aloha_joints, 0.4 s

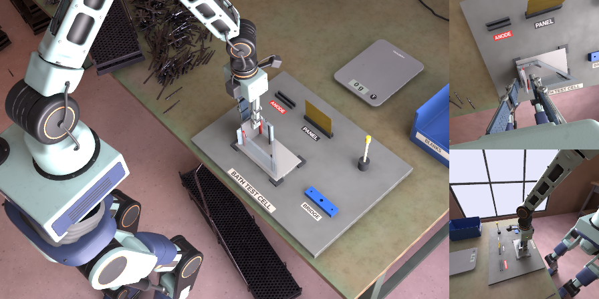R joints 0 44 -26 114 37 30 -44, 444 -166 121, 1 -1 -100, -15 -99 0, 30. Torso joints 375. Camera -216 -786 1290, 38 43 -82, 64 -76 -9
[0.006, 0.766, -0.455, 1.984, 0.643, 0.527, -0.761, 0.22, 0.375]

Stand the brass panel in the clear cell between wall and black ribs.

[0.067, 0.751, -0.445, 1.818, 0.477, 0.677, -1.015, 0.21, 0.376]
